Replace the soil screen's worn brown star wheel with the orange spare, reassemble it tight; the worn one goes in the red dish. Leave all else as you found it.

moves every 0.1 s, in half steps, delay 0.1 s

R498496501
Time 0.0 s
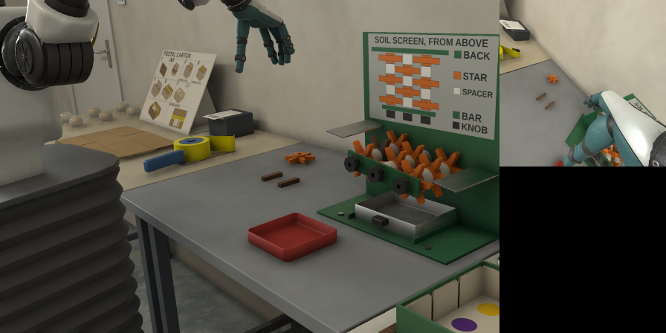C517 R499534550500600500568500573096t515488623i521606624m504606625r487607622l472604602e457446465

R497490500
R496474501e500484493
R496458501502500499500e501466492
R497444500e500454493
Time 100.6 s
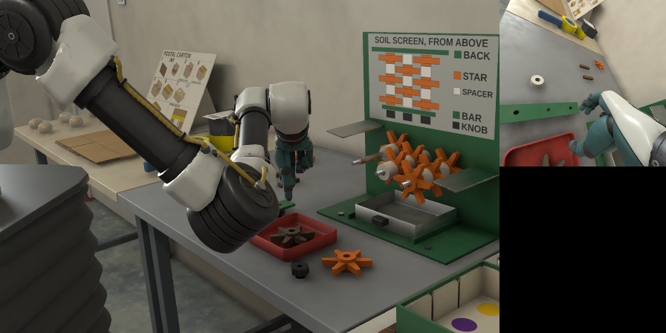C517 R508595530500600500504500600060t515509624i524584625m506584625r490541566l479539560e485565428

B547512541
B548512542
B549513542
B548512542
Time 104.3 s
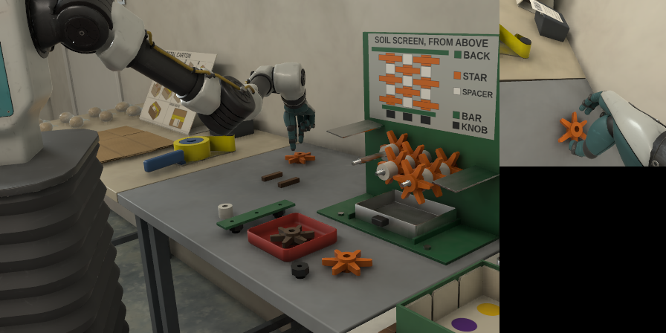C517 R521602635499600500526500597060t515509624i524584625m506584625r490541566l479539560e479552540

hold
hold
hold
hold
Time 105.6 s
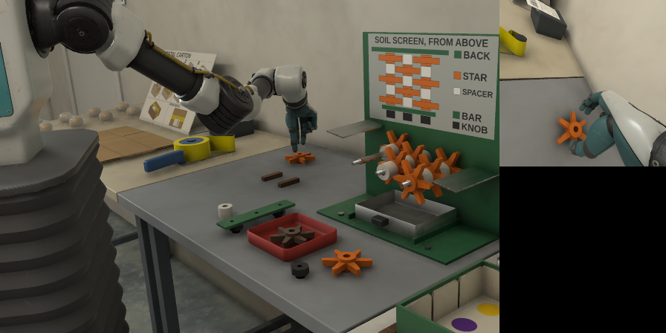C517 R522602635500600500527500596060t515509624i524584625m506584625r490541566l479539560e478552541

R507540500
R502534499t500505500i500495500m500495500
R499520498500502500500t500504500i500495500m500495500
R498504497500504500500t500504500i500495500
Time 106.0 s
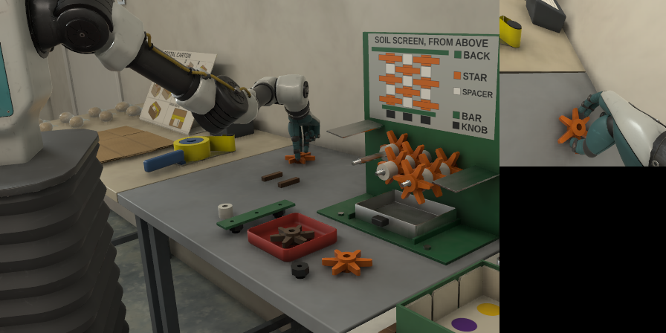C517 R523610636500600499529500596050t515514624i524578625m506579625r490541566l479539560e475553544

Rt500499500m500499500
Rt500505500i500499500m500499500
Rt501514498i499496499m500495499r500500497l500500498
Rt502522496i499493499m499491498l501500497
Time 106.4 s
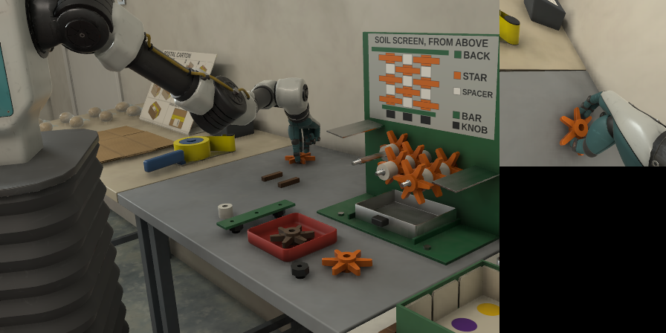C517 R523611636500600499531501595047t515514624i524575625m507577625r490541566l479539560e475553545

Rt502520496i499491499m499490498r500500497
R496486498500498497500t501520496i500488498m499488497r500500497l501501497
R493470497499496496500t501520496m499488497r500500497
R485458496495484486500r500500497l500500498
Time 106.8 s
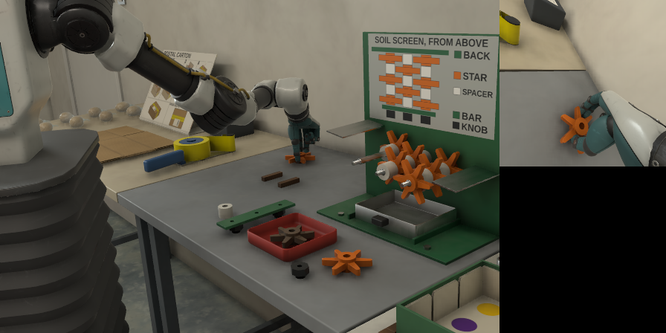C517 R523610636500600499531500595041t515519624i523574625m507575625r490541562l479540556e475553544

R472458495488466474500r500500497l500500498
R459464495486452463500
R454470494482446458500r500501497l500501498
R454472494482444458500
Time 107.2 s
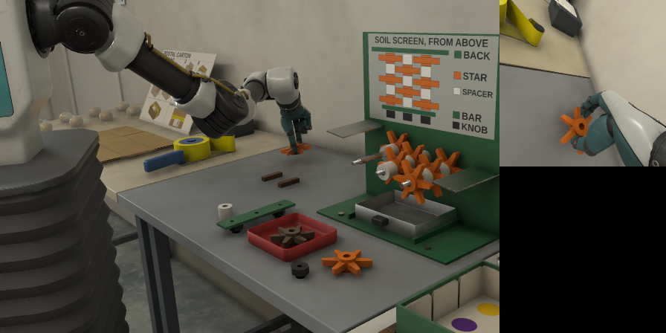C517 R519603635517598495511503599041t515518624i523574625m507574625r491540559l479540553e475555541

R454476494482446458500
R454478491482446458500r499501499l500501499
R453478490484446457500
R454478491484446457500
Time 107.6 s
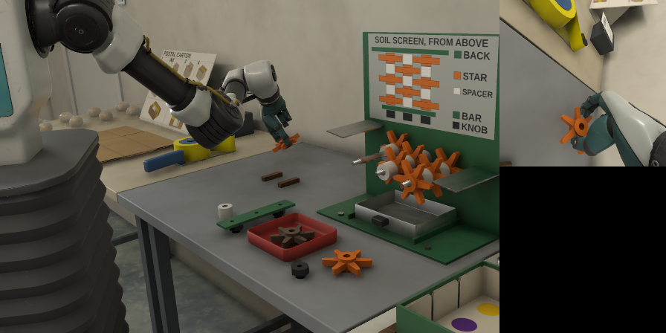C517 R512599634547588496477517596041t515518624i523574625m507574625r490542557l479541552e472560538

R455480488483446456500
R455482488483446456500
R455482488483446456500
R455480488483448456500
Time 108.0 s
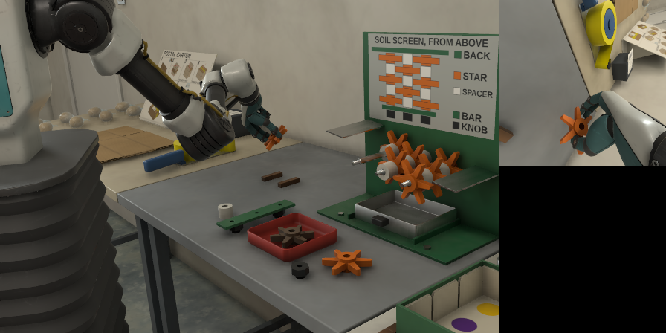C517 R504595633571570510452538579041t515518624i523574625m507574625r490542556l478542551e467565535

R455482488482448454500
R455482488483448453500
R456484487483450453500t500521495i500490498r500501499
R456482487482452451500
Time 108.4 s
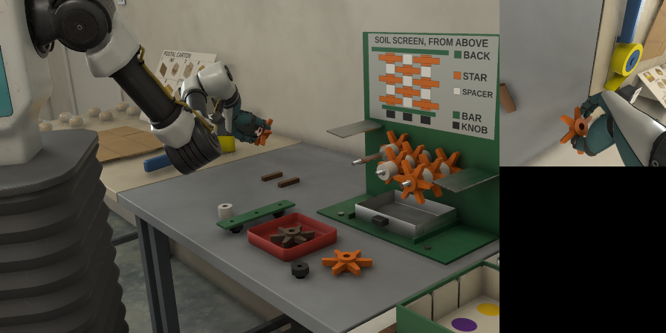C517 R495591631582548531443563553041t515518624i523574625m507574625r490542556l478542551e460571531

R456482487481452450500
R456484487481452450500
R456484487480454448500
R456484487480456448500
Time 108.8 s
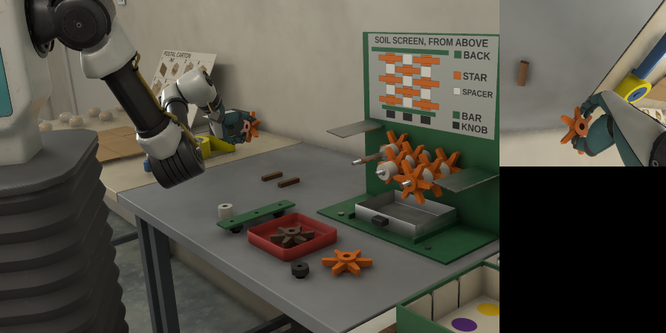C517 R487587630580525554455585527041t514519624i523574625m507575625r490543556l478542551e451577527

R455484488478458449500
R455486488477460448500
R456486490477462448500
R459490490478466449500
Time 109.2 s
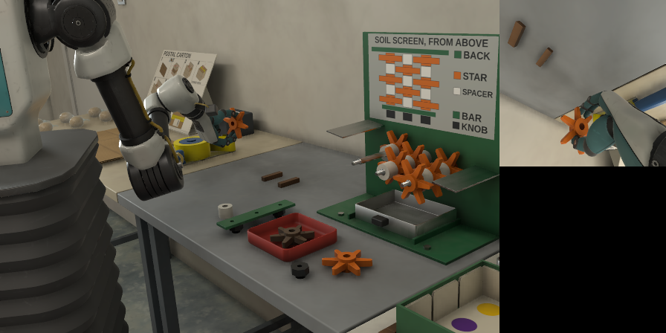C517 R478584628567508574484599504041t514519624i523574625m507575625r490543556l478542551e441581522

R463498493480472455500
R471502494484480467500
R485502496
hold
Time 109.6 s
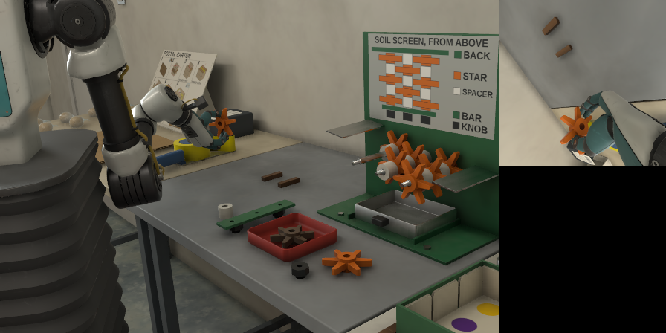C517 R470584627552501585515598490041t514519624i523574625m507575625r490543556l478542551e432583518

hold
hold
R497496500
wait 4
B497499498
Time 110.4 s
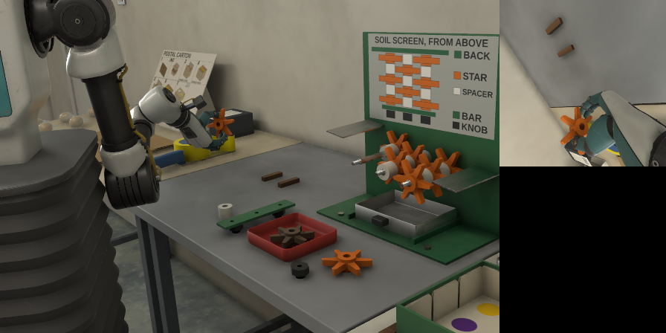C517 R470584627551501586517598489041t514519624i523574625m507575625r490543556l478542551e431583518

R497496500 B489498491
B478496482
R499494491502498499500 B466494473
R500494490 B455492464
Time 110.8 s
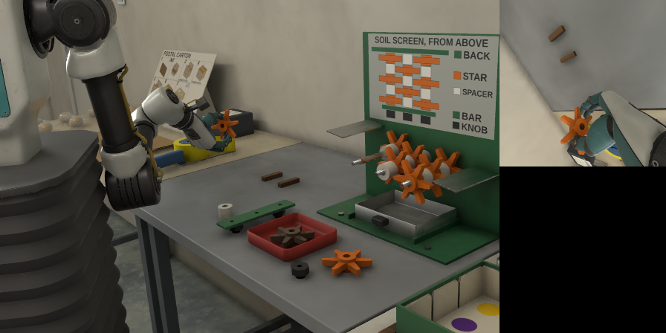C517 R474584622554501584516598488041t514519624i523574625m507575625r490543556l478542551e433583512

B447492457
B441491452
R496496501t502521496 B437490449
B435490448
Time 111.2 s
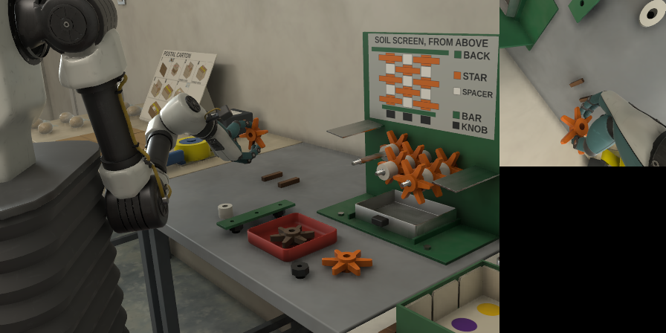C517 R494584586563500578515598487041t514519624i523574625m507575625r490543556l478542551e440583482

B437491449
B440491451
B445491454
B452492461
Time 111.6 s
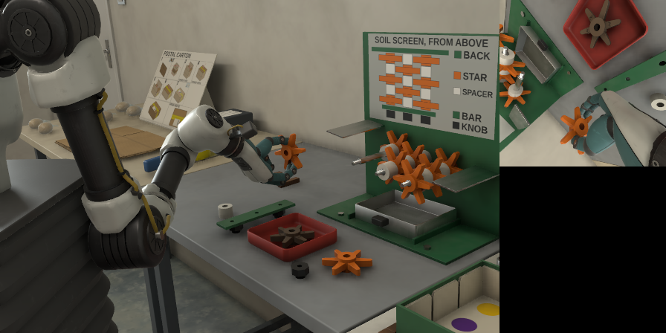C517 R513584540574500567513598485041t514519624i523574625m507574625r490543556l478542551e443583446

B461494468
B472495477
B483497486
hold
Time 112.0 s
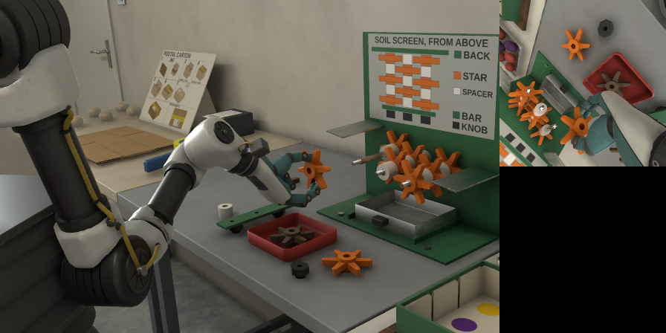C517 R520583508580500559512598484041t514519624i523574625m507574625r490543556l478542551e442583423

hold
hold
R499498498500502500500
hold
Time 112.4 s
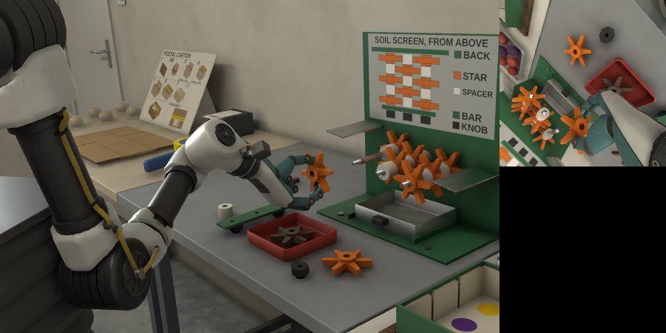C517 R521584507581500559512598483041t514519624i523574625m507574625r490543556l478542551e441583421

hold
hold
hold
hold
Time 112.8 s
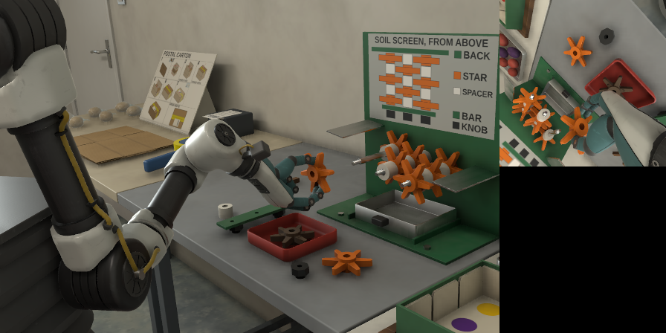C517 R521584506581500558511598483041t514519624i523574625m507574625r490543556l478542551e441583421

R514498509
R532498517
R549498524500502500500
R555498525
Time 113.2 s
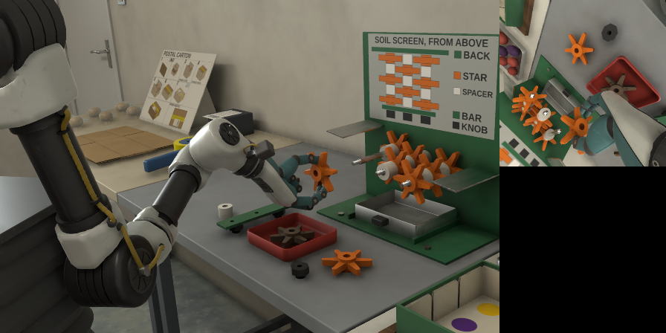C517 R524584508581500558511598484041t514519624i523574625m507574625r490543556l478542551e444583423

R549498524
R536496519
R517496510
hold
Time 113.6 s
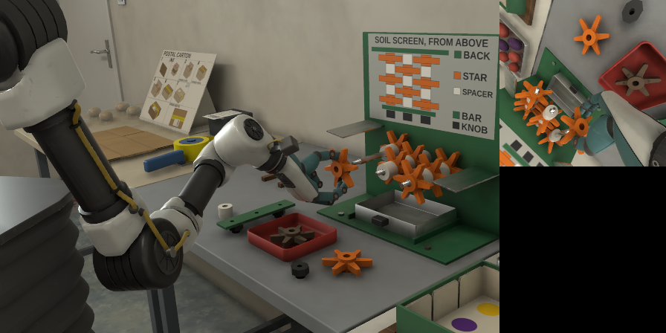C517 R534584513582500557511598483041t514519624i523574625m507574625r490543556l478542551e452580427

R497496500
hold
hold
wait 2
R498496497
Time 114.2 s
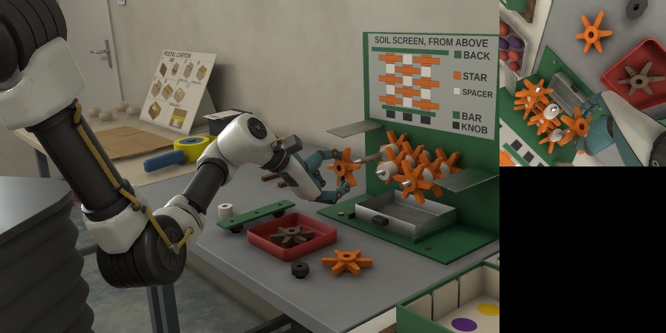C517 R535584513582501557511598483041t514519624i523574625m507574625r490543556l478542551e453579428

hold
hold
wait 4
R510496507503500498500
R522496516506502498500t503521495i501491498m498488496
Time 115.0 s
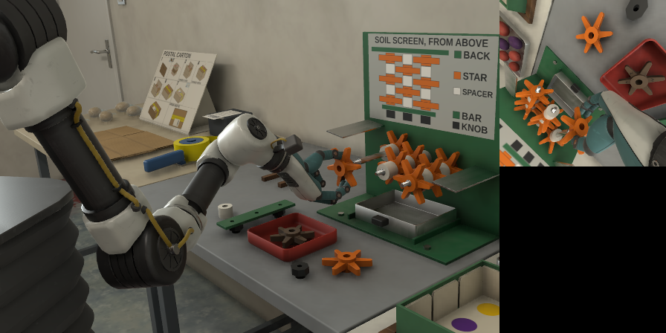C517 R535584513582501557511598483041t514519624i523574625m507574625r490543556l478542551e453579428

R527496520
R523496518
R517496513
R510496507
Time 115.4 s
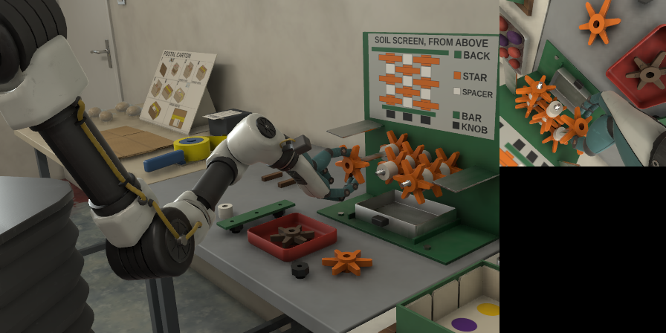C517 R540584517582498557512598486041t516518624i523574625m506574625r490543556l478542551e456578431

R504496502t500521496m499489497
hold
hold
R515496511
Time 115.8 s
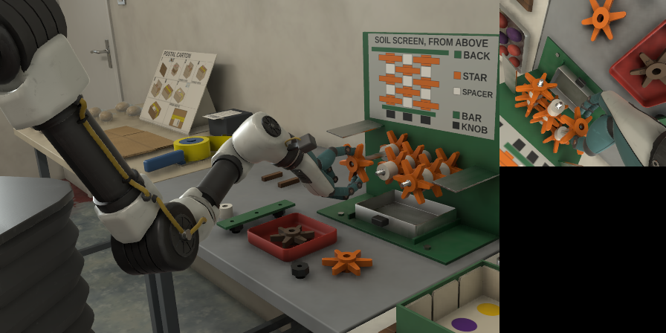C517 R541584518582499557512598486041t515518624i523574625m506574625r490543556l478542551e457577432

R531496522
R540496528
R538498525
R534496523
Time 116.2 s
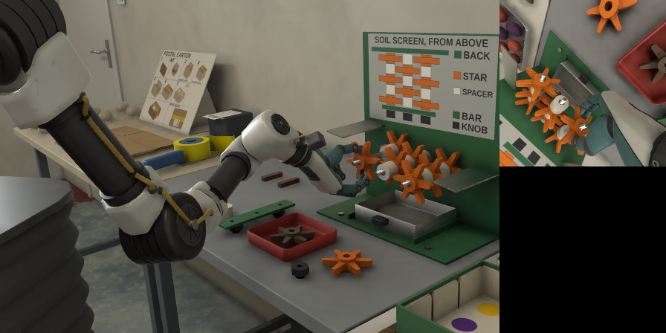C517 R547584521582498557512598486041t515518624i523573625m506574625r490543556l478542551e460574437

R527496520
R523496518
R521496515
R515496511
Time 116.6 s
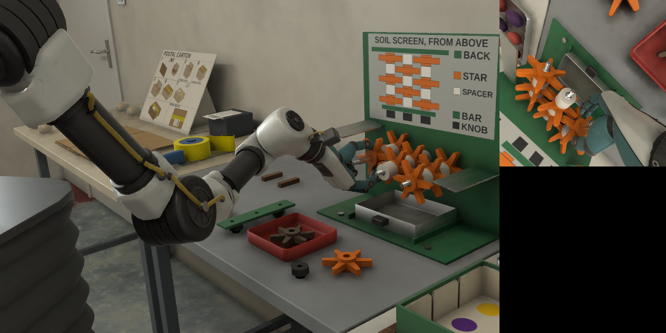C517 R553584526582498557512598486041t515518624i523573625m506574625r490543556l478542551e463570442

R511496509
R505496504
hold
hold
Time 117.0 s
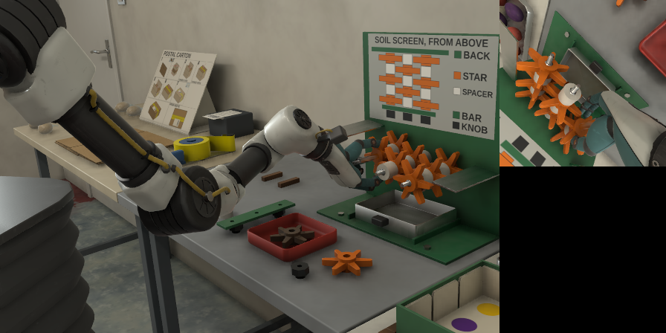C517 R556584528582498557512598486041t515518624i523573625m506574625r490543556l478542551e465568445

R497496500501500502500t501517497i501493499m499492498
R497496500504500502500t500506499i500498500m500497499
Rt500499500i500501500m500501500
Rt500497500i500503500m500503500
Rt500495500i500505500m499505500
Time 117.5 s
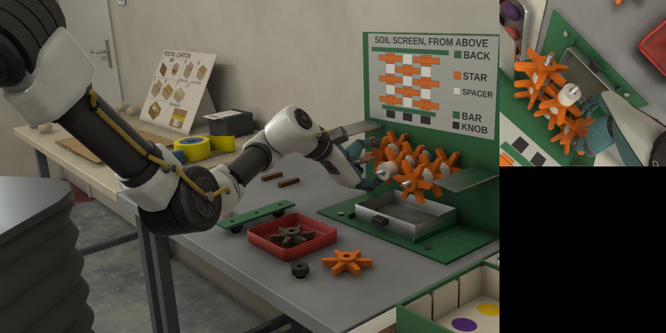C517 R556584528582498557511599487043t515517624i523574625m507575625r490543556l478542551e465568445

Rt500491500i500511500m499510500r500499504l501498502
Rr500499503l500499503
R491496494t500497500i500504500m500504500r500498506l500498506
R475496483r500499504
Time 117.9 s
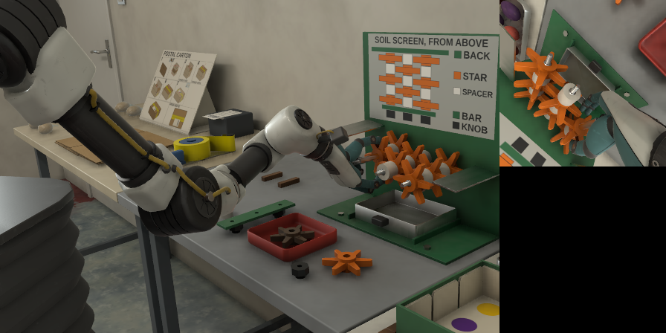C517 R556584528582498557511599487061t515508625i523584625m506584625r490542558l478540553e465568445

R456496470t500501500l500500503
R437496457t500501500r500500502l501500502
R422496450501500502500r500500502
R409496450505504506500r500500502
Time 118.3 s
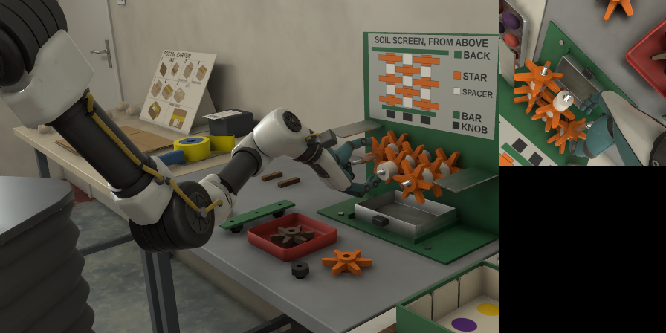C517 R549584523582499557510599487061t515509624i523584625m506585625r490541563l478540558e461573438

R405498467512510521500r500500502l500500501
R409502497523520538500
R415506522527528552500t500510500i501495500m500490500
R421506535528532559500
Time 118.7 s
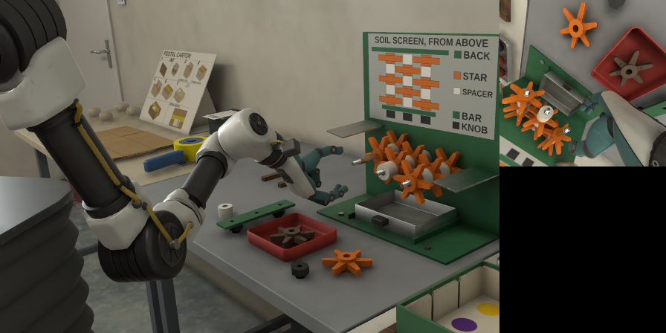C517 R531585516585506552496600495061t515509624i523584625m506585625r490540565l478539559e451579432

R425506537527532562500t500504500i500495500m500495500
R428506537525532561500t500503500i500495500m500497500
R428506537522532561500i500495500
R431506538517534562500i500499500
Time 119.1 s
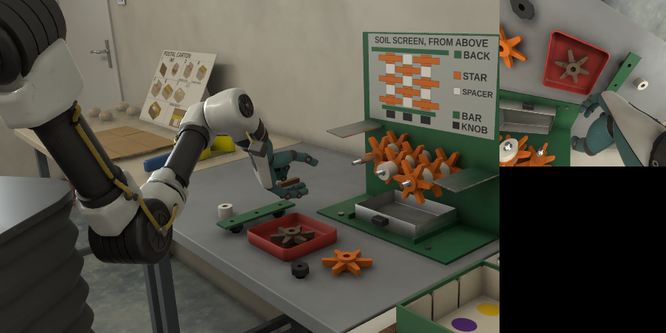C517 R516588522587534536458589518045t515517625i524578625m506576625r490541566l478539560e447576442

R429506539514534564500t501509498i499496499m500495499r500500499l501500498
R430508540512532565500t500503499i500499500m500499500r500500501l501500500
R432510539508532566500t500498500m500501500
R435510540505532565500r500500501l500500501
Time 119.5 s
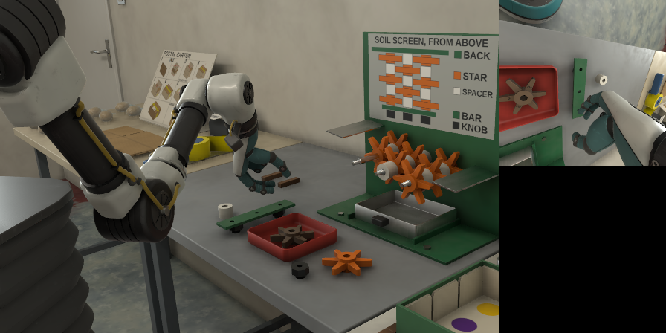C517 R502592530571566522431561539034t515524623i523574625m506572625r490540565l479539559e447572451

R435512540501530566500
R433514541498526566500t500499500
R436516538493524562500
R441520538491522559500
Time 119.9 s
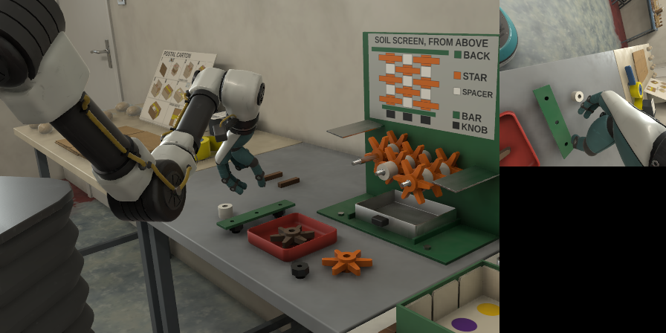C517 R487596537538592511421527555040t515519624i524575625m506574625r490540566l479539560e452566457

R449522532490518551500
R462524525493512537500
R473518514495508524500
R485508506
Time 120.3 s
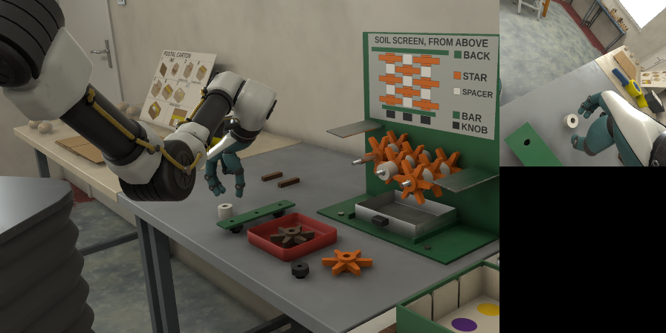C517 R476601544505600501423504564040t515519624i524575625m506574625r490540566l479539560e455561462

R493500500
hold
hold
R496516498500496500500
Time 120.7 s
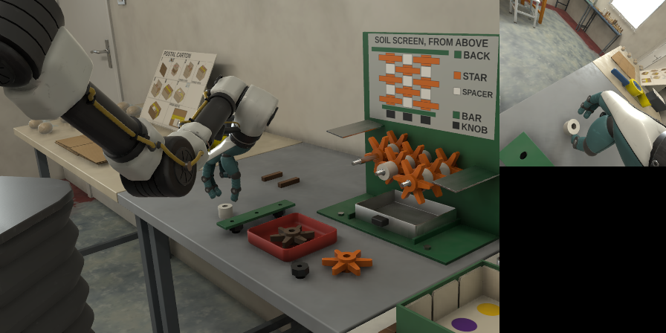C517 R474602545501600500424500565040t515519624i524575625m506574625r490540566l479539560e456560463

R496534498501494502500t500505500i500496500m500496500
R496540498
R499532498i500496500m500496500
R497518500500502500500t500503500i500496500m500496500
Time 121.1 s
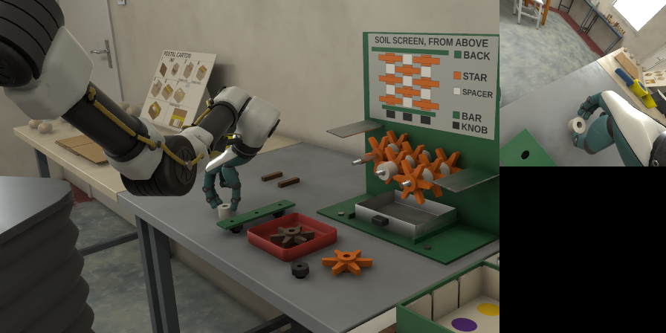C517 R474609545500600500422500563033t515523624i524571625m506571625r490540566l479539560e456560463

R496504498500504500500t500503500i500496500m500496500
Rt500503500i500496500m500496500
Rt500503500i500496500m500496500
Rt500499500i500501500m500496500
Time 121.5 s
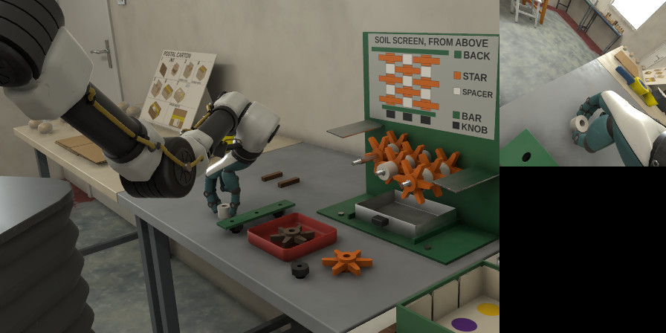C517 R474611544499600500423499564026t515525624i524567625m506566625r490540566l479539560e455560463

Rt500501500i499500500m500501500
Rt501509498i499496499m500498499r500500499l500500499
R500488497500500497500t501516496i499492498m500495498r500500497l500500497
R502470496501500494500t501513497l501500497
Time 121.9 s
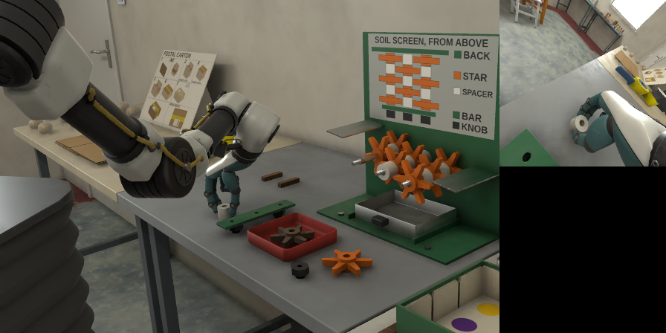C517 R474611544500600500423500564025t515527624i523567625m506565625r490540566l479539559e455560463

R513456488504494482500t501513497i499492498m500494498r500500497
R530452473511488465500t501514497m500494498r500500497l501501498
R547456459513482449500t501515496i499491498m500493497l500500498
R555462450513478439500t502518495i499490497m500492497r500500497l500500498
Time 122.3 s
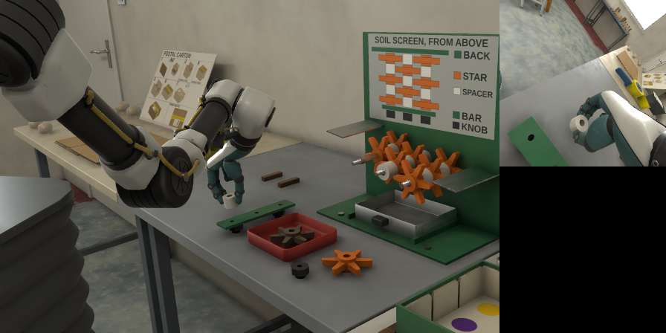C517 R479603541516599506421509560023t515528624i524566625m506565625r490540562l479540556e454563460

R561464451510474436500t502520494i499489497m500491497l500500498
R561468451506472434500r500501497l500501498
R562470453504470433500i498489497l500501498
R564474452500470431500m499491496r500501498l500501498
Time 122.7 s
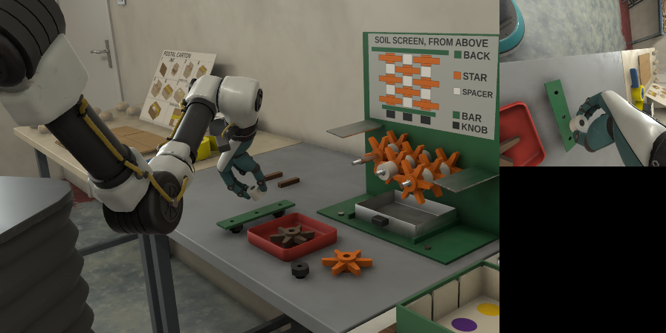C517 R493596532554582519422540548023t515528624i524566625m507564625r490541558l479540553e450570452

R565474453496468434500
R566476455494468433500r499501499l500501499
R567476456491468433500
R566478455486468433500
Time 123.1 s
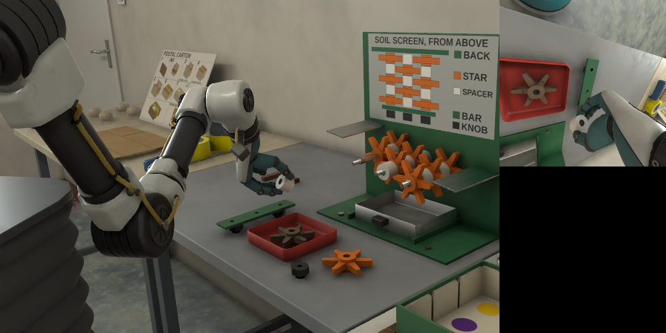C517 R508591524579551533440573531022t515528624i524566625m506564625r490542557l478542551e447576444

R567478456483470436500r500501499
R568480458482470437500
R567480464481472440500
R565482468480474445500
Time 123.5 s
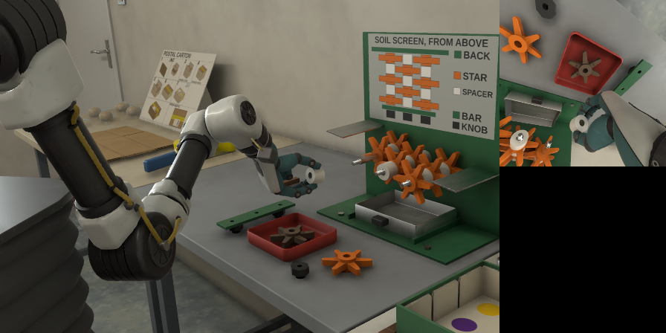C517 R522586516586519547473595512022t515528624i524566625m506564625r490543556l478542551e449579433

R555484477483480456500
R545488490489488471500
R529492499494494485500
R514494502498498494500
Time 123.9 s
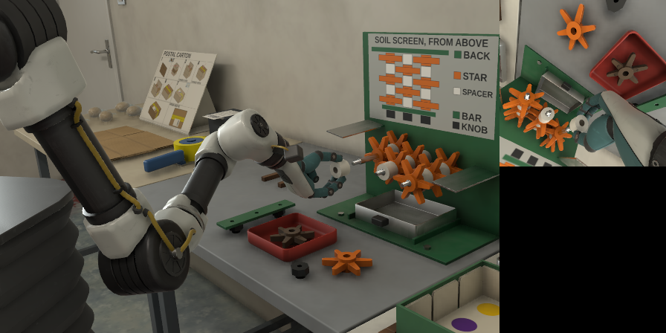C517 R533583513583501556499600501022t515528624i524566625m506564625r490543556l478542551e454580424

hold
hold
hold
R507496510500502500500
R518494519
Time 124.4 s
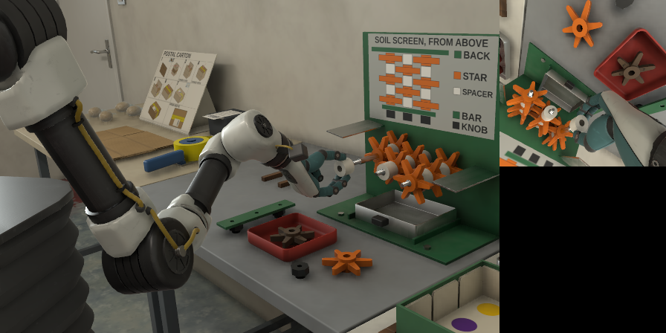C517 R534583513582500557500600500022t515528624i524566625m506564625r490543556l478542551e456579424

R525494521500502500500
R523496518
R517498513
R511496509
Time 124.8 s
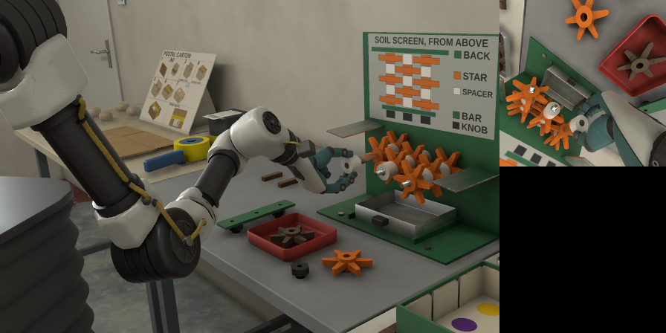C517 R539582517583500556500600500022t515528624i524566625m506564625r490543556l478542551e458577429

R505496504
hold
hold
R515496511
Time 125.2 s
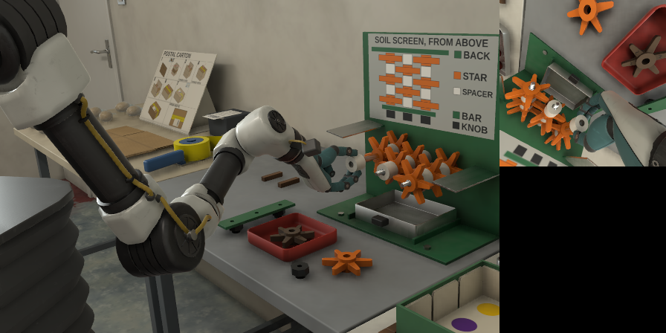C517 R541583518583500556500600500022t515528624i524566625m506564625r490543556l478542551e459577430

R532496521
R540496528
R535498524
R523496518
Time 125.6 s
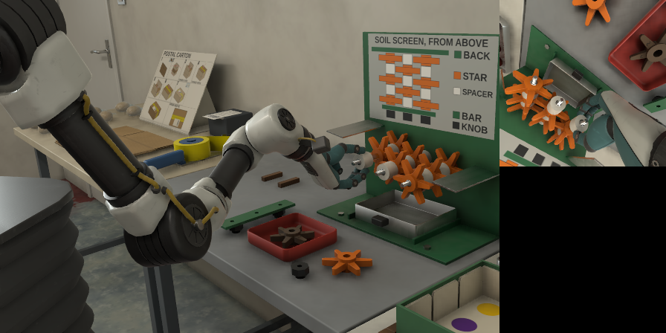C517 R546583522583500556500600500022t515528624i524566625m506564624r490543556l478542551e462574435

R515496511
R506496505
R501496502t503520494m500492498
hold
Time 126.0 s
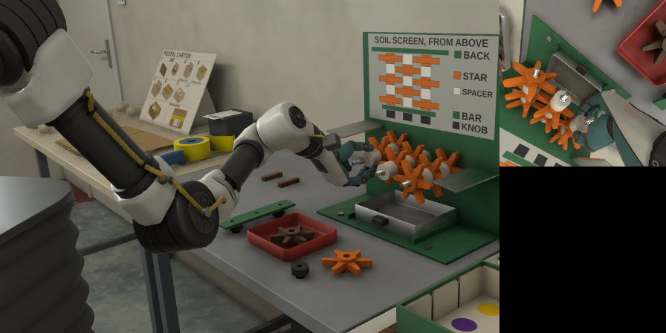C517 R550583525583500556500600500022t515528624i524566625m506564624r490543556l478542551e464572438

hold
R497496500501500502500t501511497i499494498m500496498
R497496500504500502500t499500500i500499500m500500499
Rt499498500i500502500m500502500
